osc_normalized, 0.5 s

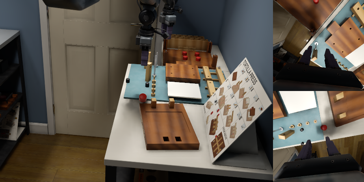R 378 -77 193, 0 0 -100, 18 -98 0, 48. L 399 330 199, -1 0 -100, 67 -75 -1, 44. Base. Camera 694 -1494 759, -21 87 -45, 96 26 5

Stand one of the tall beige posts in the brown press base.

[-0.061, 0.695, -0.020, -0.011, 0.004, -0.391, -0.03, 0.000, 0.000, 0.000, 0.000, 0.000, 0.000, 0.06, 0.000, 0.000, 0.000]
